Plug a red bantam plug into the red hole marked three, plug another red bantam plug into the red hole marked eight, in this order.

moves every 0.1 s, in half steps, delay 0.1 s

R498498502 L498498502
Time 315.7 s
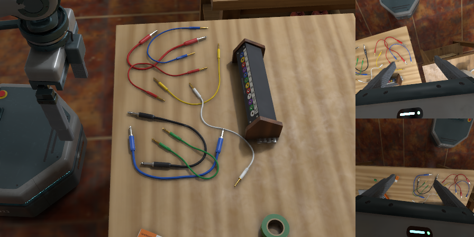C556 R451658362500600500505500600128e367580345 L488665506500600500506500600128e435610572

R498500502500498496500
R498506500499494490494
R499516494496486480500
R499528488495478465493
R500540482493470453500
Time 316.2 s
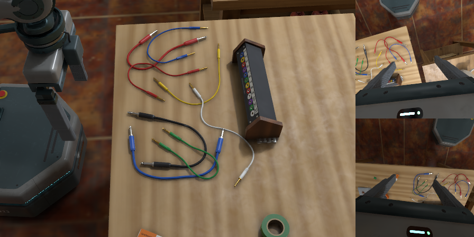C556 R451659362505600500502500600122e364581343 L488665506500600500506500600128e435610571

R500548478490464443493
R502550478484462438500
R502548482482462438500
R501542488481468444493
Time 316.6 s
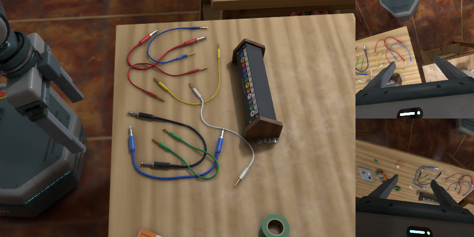C556 R451667357536593498483509598108e347595329 L488665505500600500506500600128e435610571

R501530492484476456500
R501520494487484467500
R501516494488488475500
R498516496488488477500e485678485 Le503502494
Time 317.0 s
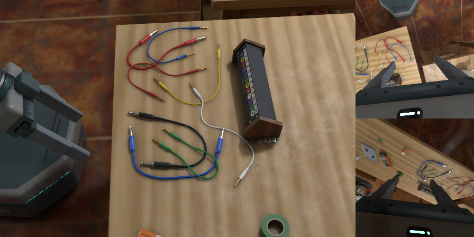C556 R452674355562578498472524593101e333622319 L488665505500600500506500600128e435610571

R498514496488488479500e494694497
R499518494486488477494e489694511
R502526500477480470500e481680528
R509534513465472464494e465654533 L498498504
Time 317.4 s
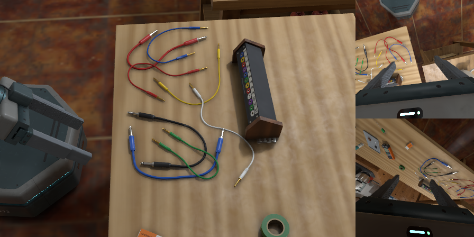C556 R453677354574567499469536588095e330663319 L488665505500600500506500600128e435610571

R519538536453462469500e478590524
R529534557446458479494
R536528568449458489500
R534522568454464497500e546458486
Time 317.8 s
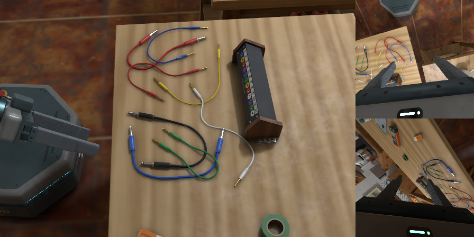C556 R456684361584553500459564565082e329672321 L488665506500600500505500600128e435610571

R530520563460466502494e560494500
R533520570456464502500e578550520
R540524582450458501500e591578533
R547528595442452500495e603576538 L496498502
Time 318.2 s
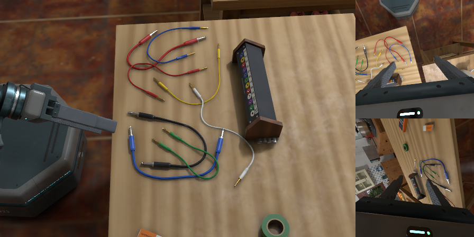C556 R462688372584554504448578536076e340676323 L488665506500600500506500600128e435610571

R552530602436448500500e609560541
R554532606434446498494
R554532608434444498500
R552532608436444496494
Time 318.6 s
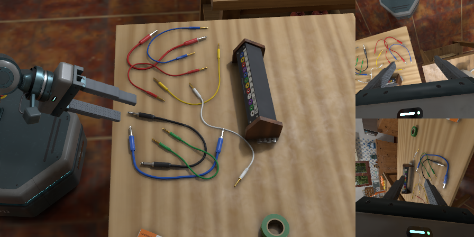C556 R471694387583556508445583494065e354684329 L488665506500600500505500600128e435610571

R552532606436442496500
R552532606436442494494
R552532606437442492500
R552532608437442492494
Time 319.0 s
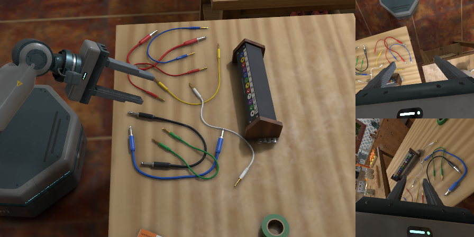C556 R481701408580558515461569440053e375688339 L488665506500600500505500600128e435610571

R552532606437442490500
R554532608437440490494
R554532608437440488500
R554534606439440486494
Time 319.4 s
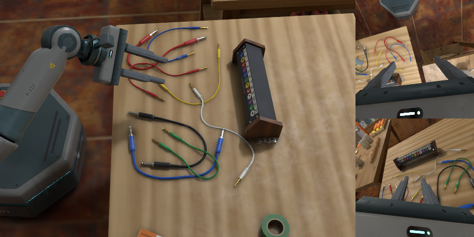C556 R491707427577560520492541409041e391688349 L488665506500600500505500600128e435610571

R551538599443444486500e572494561
R544544585451452487500
R536554568463462490500
R528562545477476494500
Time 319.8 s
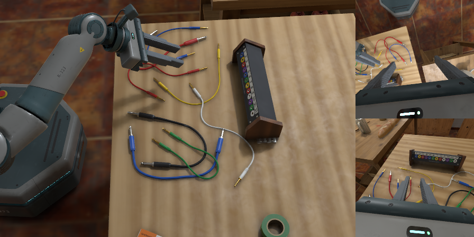C556 R499713442575561524522511403035e400687357 L488665506500600500505500600128e435610571

R520562526488488497500
R511554511
R504542504500498500500
R502524500
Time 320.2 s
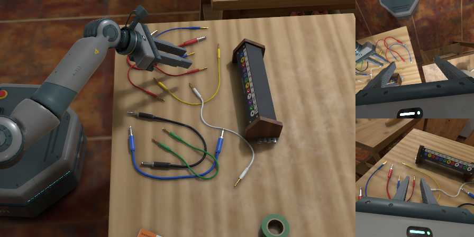C556 R503725448574562526533499406035e403690363 L488665506500600500505500600128e435610572

R500510500
hold
hold
hold
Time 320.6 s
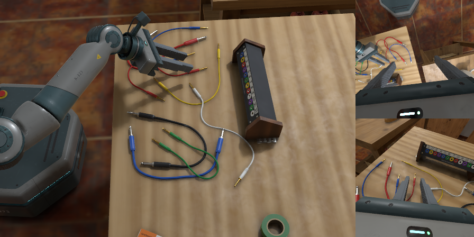C556 R504727448574562526533500406035e402691363 L488665506500600500505500600128e435610572

hold
hold
R496496502
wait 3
R504504502500500500494
R512510503500500500479
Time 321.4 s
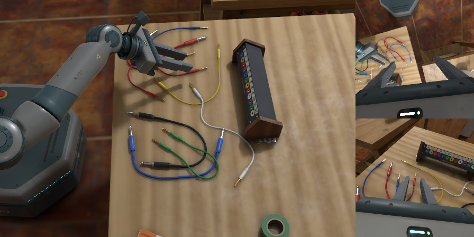C556 R503727448574562526533500406035e402691363 L488665506500600500506500600128e435610572

R522524506
R529532509500502498500
R525538509
R516534506
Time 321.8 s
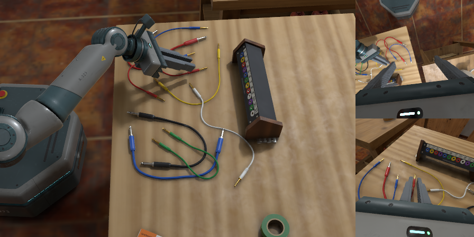C556 R508732449574561526533500406014e404693366 L488665506500600500506500600128e435610572

R504524502
R498516502
hold
hold
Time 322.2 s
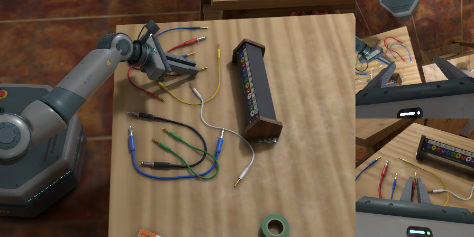C556 R509736450575561526532500405014e403695367 L488665506500600500506500600128e435610572

hold
R500500500500500500485
hold
hold
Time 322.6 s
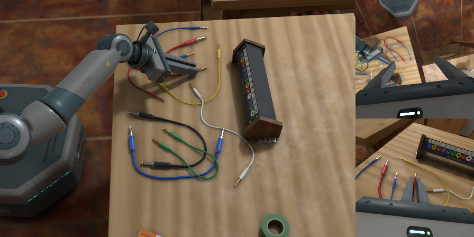C556 R509736450575561526532500405007e403695367 L488665506500600500505500600128e435610572

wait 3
R498494502500500502500
R498486502
R498470500497504508500
R498452498497506512500
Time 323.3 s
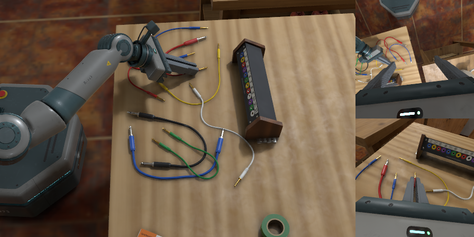C556 R509735450574562526532500405006e404694367 L488665506500600500505500600128e435610572

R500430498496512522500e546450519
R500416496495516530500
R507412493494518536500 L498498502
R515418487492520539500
